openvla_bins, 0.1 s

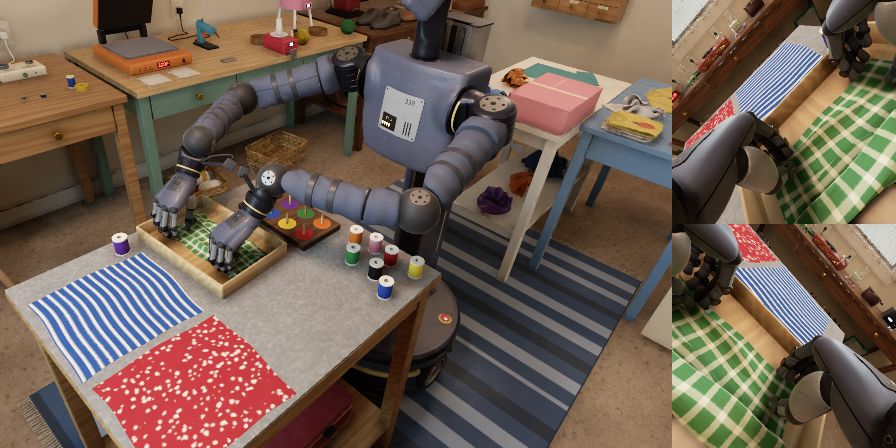R -375 17 1157, -10 83 54, -41 46 -78, 28, tips 15 24 125, 21 67 126, 4 67 125, -13 67 122, -27 70 109. L -247 86 1083, -12 82 56, 78 -27 56, 5, tips 16 -38 122, 21 -58 124, 4 -59 125, -13 -56 122, -28 -57 110. Base. Camera 1525, 7 -80 -59

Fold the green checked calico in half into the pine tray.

128 127 127 128 128 128 82 128 128 128 128 129 128 128 128 128 128 128 128 128 129 128 128 128 128 127 127 130 0 128 124 126 128 130 127 128 129 127 128 128 128 128 128 128 128 128 128
